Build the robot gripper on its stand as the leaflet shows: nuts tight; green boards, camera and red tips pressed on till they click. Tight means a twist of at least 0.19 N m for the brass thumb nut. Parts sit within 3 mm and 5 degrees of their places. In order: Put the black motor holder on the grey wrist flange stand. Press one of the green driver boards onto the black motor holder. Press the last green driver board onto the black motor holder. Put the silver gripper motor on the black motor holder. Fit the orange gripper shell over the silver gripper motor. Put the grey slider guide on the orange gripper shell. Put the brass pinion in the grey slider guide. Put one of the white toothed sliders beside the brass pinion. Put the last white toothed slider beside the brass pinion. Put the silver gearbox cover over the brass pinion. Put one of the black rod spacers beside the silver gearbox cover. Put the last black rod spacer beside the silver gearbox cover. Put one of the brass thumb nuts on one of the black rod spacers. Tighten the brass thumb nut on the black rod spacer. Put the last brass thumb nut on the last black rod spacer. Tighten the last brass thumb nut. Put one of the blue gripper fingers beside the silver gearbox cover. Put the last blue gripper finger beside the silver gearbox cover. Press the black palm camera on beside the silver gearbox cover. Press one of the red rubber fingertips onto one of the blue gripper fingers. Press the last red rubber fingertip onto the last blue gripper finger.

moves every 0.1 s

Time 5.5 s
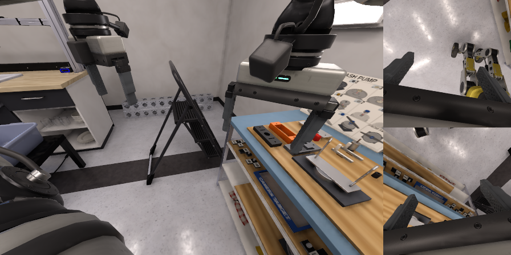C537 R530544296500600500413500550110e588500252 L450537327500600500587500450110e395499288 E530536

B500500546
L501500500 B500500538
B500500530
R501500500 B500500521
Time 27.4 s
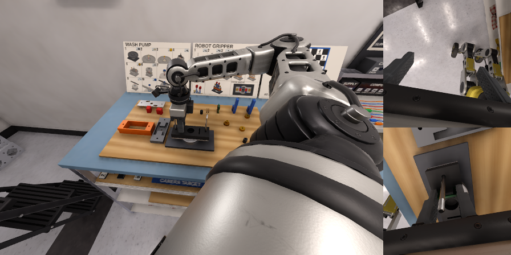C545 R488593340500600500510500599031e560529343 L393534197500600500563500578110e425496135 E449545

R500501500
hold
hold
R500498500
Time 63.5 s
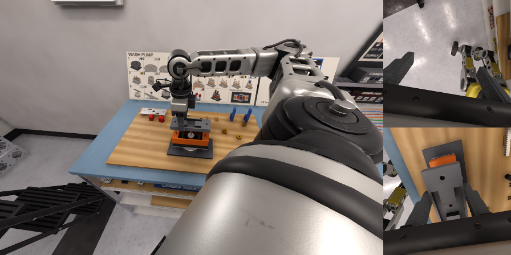C545 R490588339500600500510500599055e562533342 L393533197500600500563500578110e425495135 E449545

hold
hold
R500512500
R500523500
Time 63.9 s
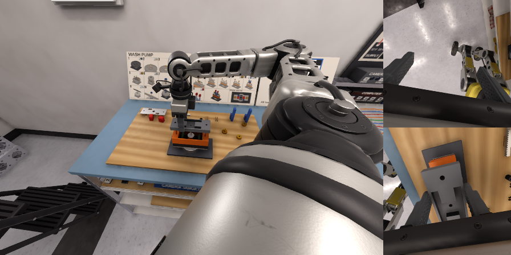C545 R490590339500600500511500599055e562533342 L393533197500600500563500578110e425495135 E449545

R500520500
R500510500
R500504500
R500502500
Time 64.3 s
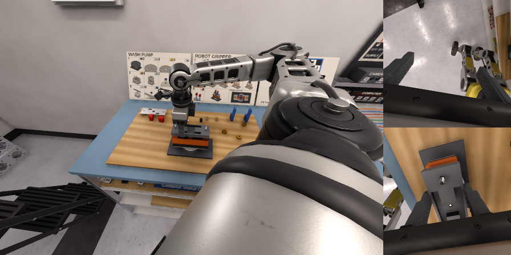C545 R490596339500600500511500599055e562534342 L393533197500600500563500578110e425495135 E449545

hold
hold
hold
R500505500
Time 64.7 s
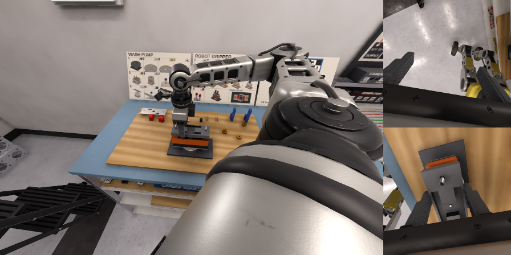C545 R490597339500600500511500599055e562534342 L393533197500600500563500578110e425495135 E449545

R500511500
R500510500
R500506500
R500503500
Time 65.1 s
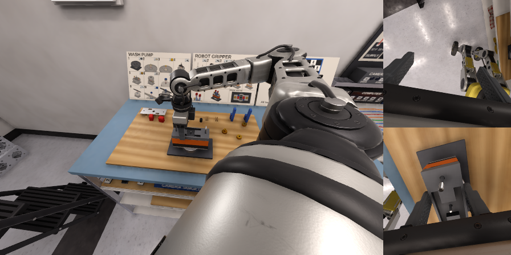C545 R490601339500600500511500599055e561535342 L393533197500600500563500578110e425495135 E449545

hold
hold
R500501500500500500510
hold
hold
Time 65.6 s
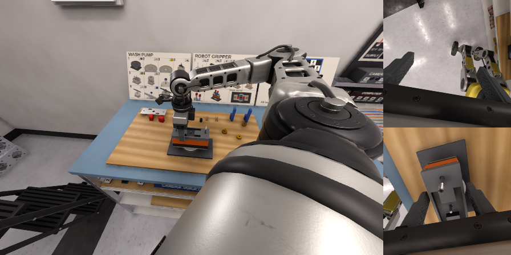C545 R490601339500600500511500599065e561535342 L393533197500600500563500578110e425495135 E449545

hold
R500495500
R501488500
R511480504500504500469
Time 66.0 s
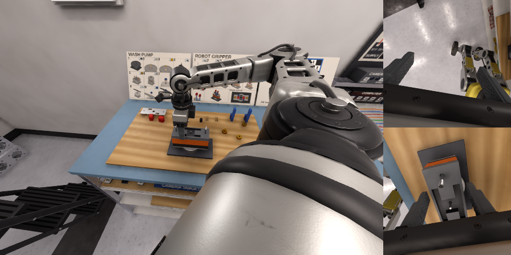C545 R491597339500600500511500599065e562535342 L393533197500600500563500578110e425495135 E449545

R528474512500512500500
R541472519500519500500
R548476522500521500500
R548490522500521500500
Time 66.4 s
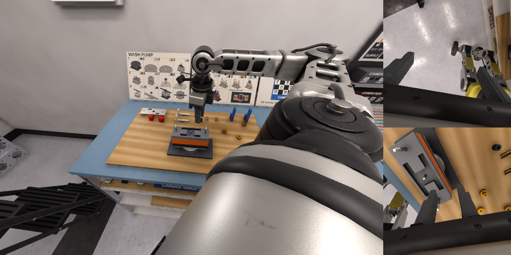C545 R509587348499600500538500592034e577533333 L393533197500600500563500578110e425495135 E449545

R546510521500520500500
R543526520500519499500
R541535518500518499500e518502480 Le499500500
R539540518500517500500
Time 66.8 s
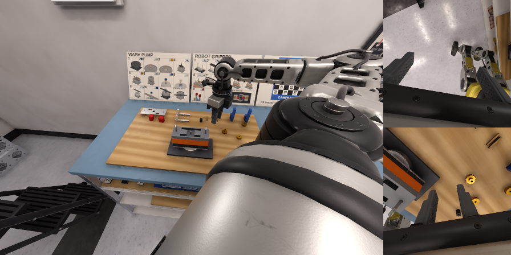C545 R527599356500600500563500578034e589534322 L393533197500600500563500578110e425496135 E449545

R538541518500517500500
R534536515500515499500
R526526511501511500500
R515515507501506500500
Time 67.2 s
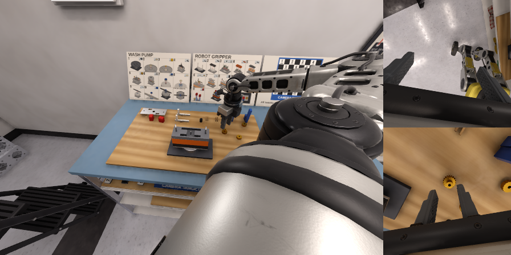C545 R540613362500600500577500564034e592533318 L393533197500600500563500578110e425496135 E449545

R506506503
R501501501500501500500
hold
hold
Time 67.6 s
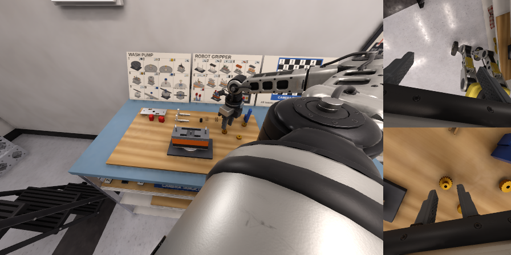C545 R541614363500600500578500563034e592533318 L393533197500600500563500578110e425496135 E449545

R498508499
R497515499
R498515500
R500510500
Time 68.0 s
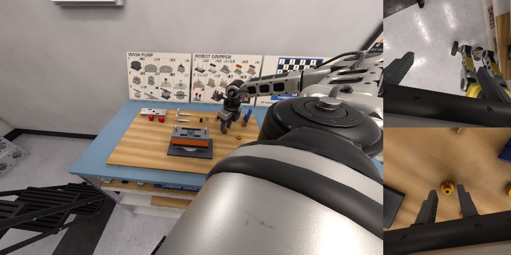C545 R540619363500600500578500563034e590533320 L393533197500600500563500578110e425496134 E449545

R500507500
R500506500
hold
hold
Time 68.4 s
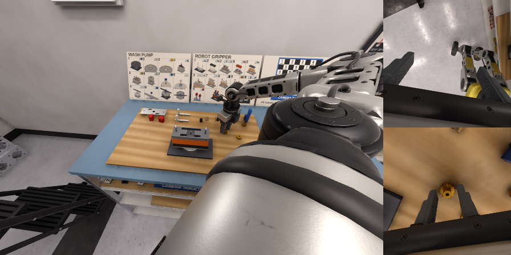C545 R540621363500600500578500563034e589533321 L393533197500600500563500578110e425496135 E449545

hold
R500500500500500500466
hold
hold
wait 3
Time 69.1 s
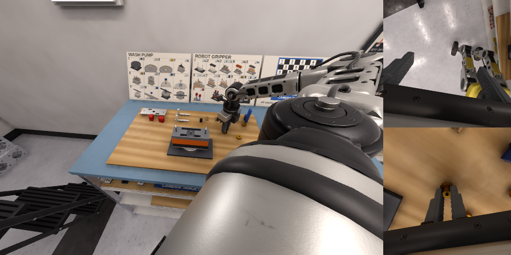C545 R540621363500600500578500563013e589533321 L393533197500600500563500578110e425496135 E449545

R500492500e503502497
R498482499500499500500e506502494
R490470494500494500500e505501493
R479462487500488500500e503501496
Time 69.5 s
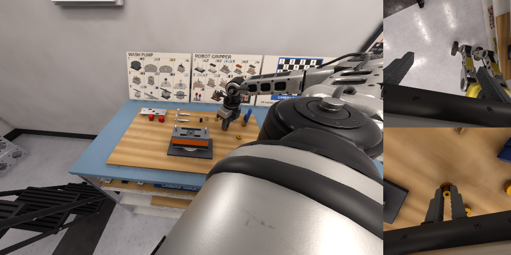C545 R538613361500600500575500566013e591534319 L393533197500600500563500578110e425496135 E449545

R471461483500484500500
R467464480500481500500
R466465479499480500500
R465465479499481500500
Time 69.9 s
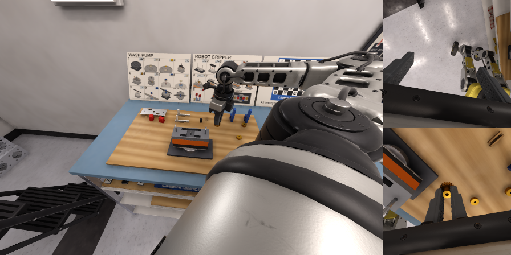C545 R525597353500600500555500584013e589534321 L393534197500600500563500578110e425496134 E449545

R465465479500481500500
R465468479500480500500
R463484479499479500500
R463502479499480500500
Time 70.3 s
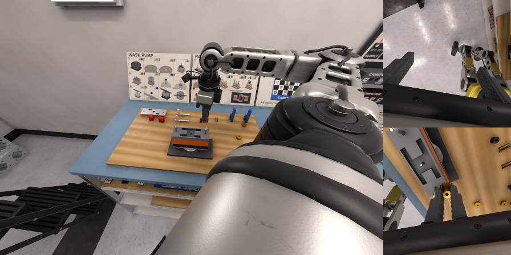C545 R509585344500600500527500596013e580533330 L393534197500600500563500578110e425496135 E449545

R472513483500484500500
R483515488500490500500
R492510494
R498503498500499501500
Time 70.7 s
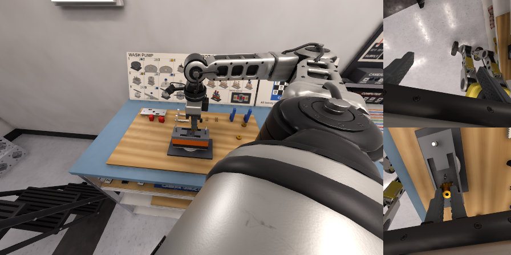C545 R501590338500600500511500599013e573533336 L393534197500600500563500578110e425496134 E449545

R500500500
R500500500500500500500
hold
R499500500
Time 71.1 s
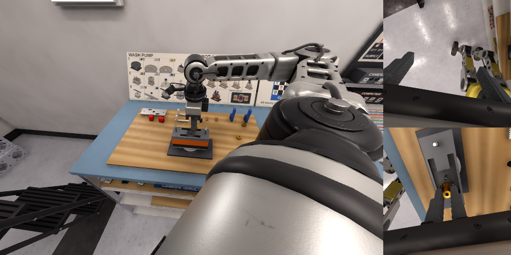C545 R501590338500600500510500599013e573534336 L393534197500600500563500578110e425496134 E449545

R494501501
R489504501
R491506501
R497506500
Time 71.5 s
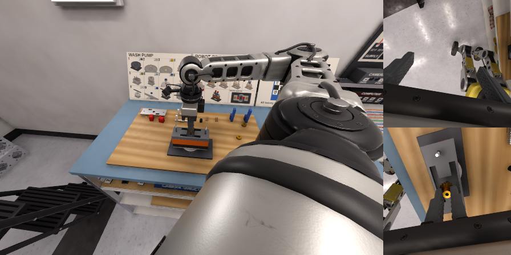C545 R497592338500600500510500599013e570534338 L393534197500600500563500578110e425496134 E449545

R500505500
R500505500
R500506500
R500506500
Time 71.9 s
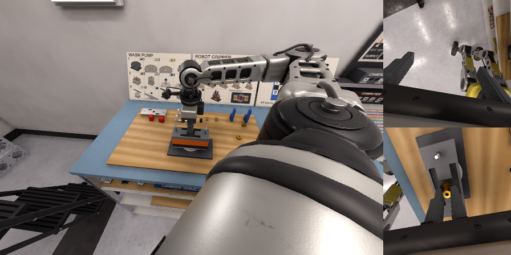C545 R497594338500600500510500599013e569534338 L393534197500600500563500578110e425496134 E449545

hold
R500501500
hold
hold
R500506500
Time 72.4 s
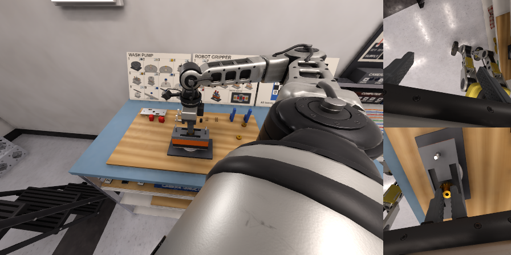C545 R497595338500600500510500599013e569534338 L393534197500600500563500578110e425496134 E449545

R500510500
R500508500
hold
hold
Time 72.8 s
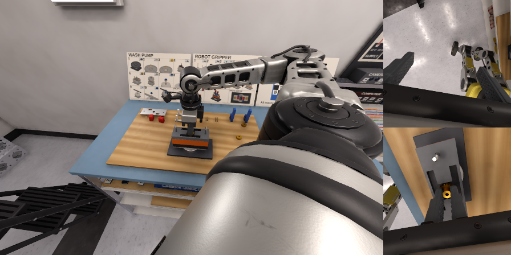C545 R497598338500600500510500599013e569535338 L393534197500600500563500578110e425496135 E449545

R500501500500500500510
hold
hold
hold
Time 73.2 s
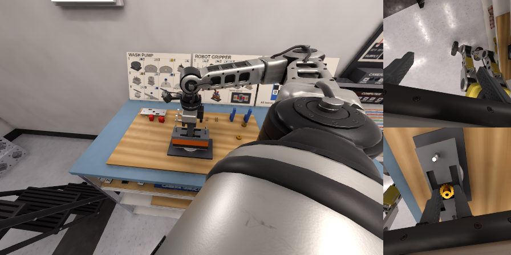C545 R497598338500600500510500599023e569535338 L393534197500600500563500578110e425496134 E449545

R500495500
R500488501
R495486512500500500507
R487489530
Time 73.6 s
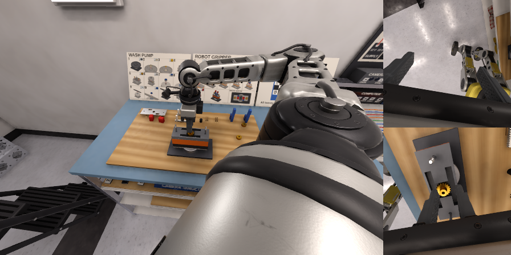C545 R496594342500600500510500599030e569534339 L393534197500600500563500578110e425496135 E449545

R482498543
R480510548e475499513
R480519548e471500513
R480521548
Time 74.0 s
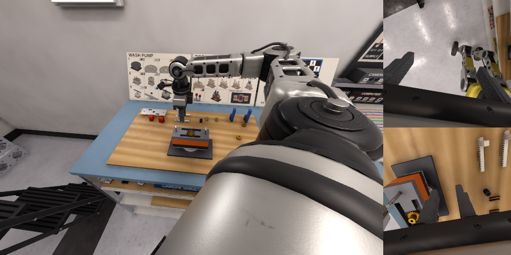C545 R487598363500600500511500599030e558534344 L393534197500600500563500578110e425496134 E449545

R480522547
R480523547
R483520542501499500500
R488515531
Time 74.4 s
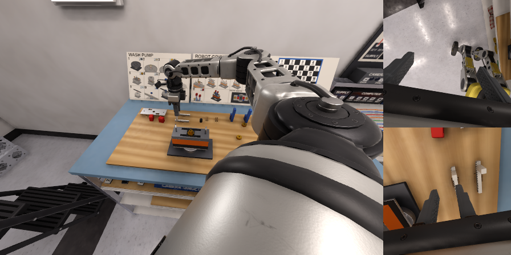C545 R479607382500600499510501600030e542538347 L393534197500600500563500578110e425496134 E449545

R492509518
R497504508
hold
R500500500
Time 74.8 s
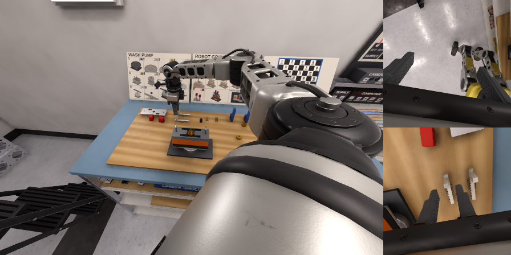C545 R478609385500600500510500600030e538539348 L393534197500600500563500578110e425496134 E449545

hold
R499504500
R499513500
R499519499500501500500
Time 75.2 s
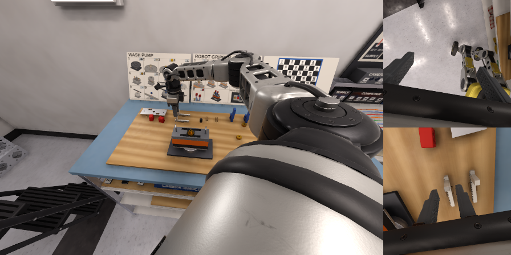C545 R477612385500600500510500600030e537540348 L393534197500600500563500578110e425496135 E449545

R499521500
R500518500
R500511500
R500505500
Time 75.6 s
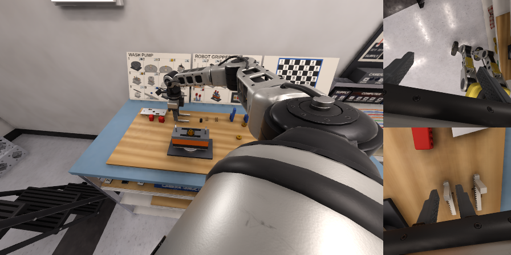C545 R477619385500600500511500599030e535543347 L393534197500600500563500578110e425496134 E449545

R500502500
hold
R500500500500500500470
hold
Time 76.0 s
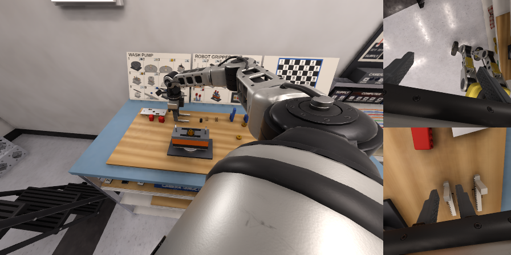C545 R477619385500600500511500599015e535543347 L393534197500600500563500578110e425496134 E449545

hold
hold
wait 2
R500489500
R501477498
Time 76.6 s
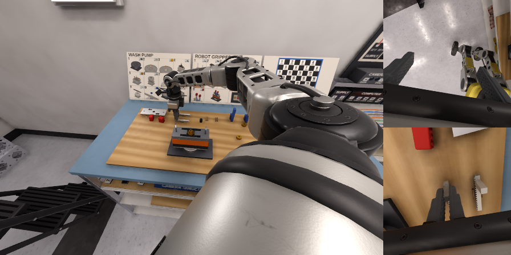C545 R477616385500600500511500599009e537541347 L393534197500600500563500578110e425496134 E449545

R504468487
R508466474
R512468464
R514473458
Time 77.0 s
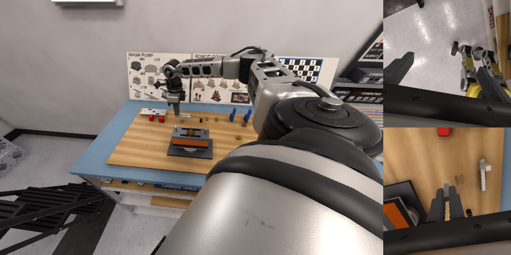C545 R480603375500600501511499599009e546537347 L393534197500600500563500578110e425496135 E449545

R514475456
R514476456
R514477455
R514480456
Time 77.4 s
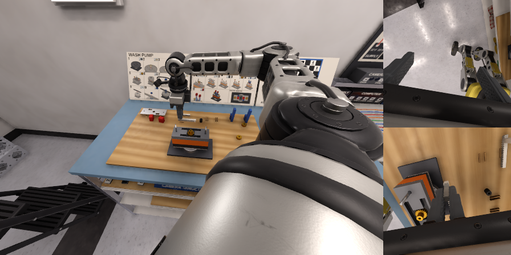C545 R487593356500600501511499599009e558534343 L393534197500600500563500578110e425496135 E449545

R512488464
R509496474
R504500486
hold
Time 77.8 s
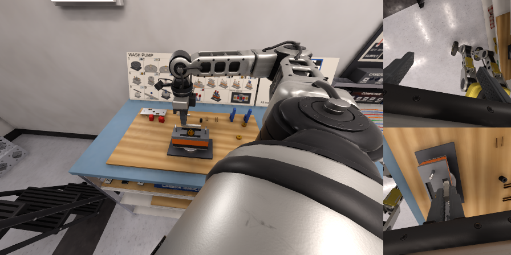C545 R491589344500600500511500599009e563534341 L393534197500600500563500578110e425496135 E449545

hold
R500500500
hold
R501503500
R501507500
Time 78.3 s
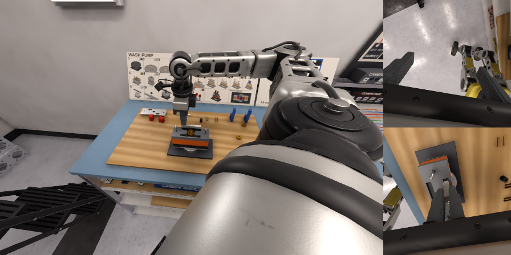C545 R491590344500600500511500599009e563534341 L393534197500600500563500578110e425496135 E449545

R500509499
R500509499
R500507500
R500506500
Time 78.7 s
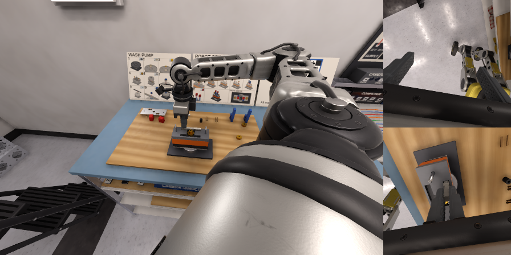C545 R491594344500600500511500599009e563534341 L393534197500600500563500578110e425496134 E449545

R500507500
R500507500e500498501
hold
hold
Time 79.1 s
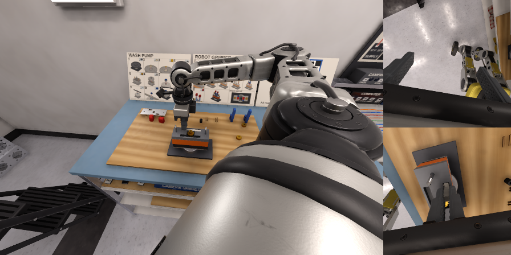C545 R491596344500600500511500599009e562534342 L393534197500600500563500578110e425496134 E449545

hold
hold
R500501500500500500510
hold
hold
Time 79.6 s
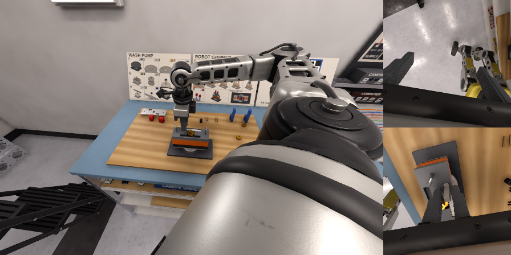C545 R491596344500600500511500599019e562534342 L393534197500600500563500578110e425496134 E449545

hold
R500493500
R500482500
R498477506500509500500
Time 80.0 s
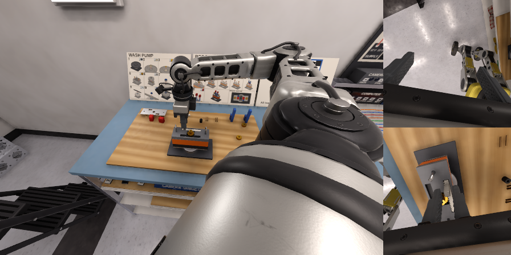C545 R491591344500600500512500599019e563534341 L393534197500600500563500578110e425496134 E449545

R496481516500525500500
R495489523500537500511
R495499526500543500500
R495507527500544500500
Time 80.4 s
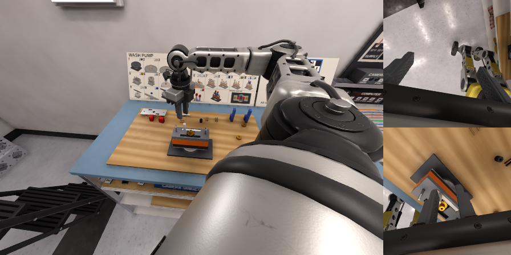C545 R489588354500600500564500577030e560533343 L393534197500600500563500578110e425496134 E449545

R494511527500544500500e491499504 Le501500500
R494512526501544500500
R495512526501543500500
R496513527500543500500
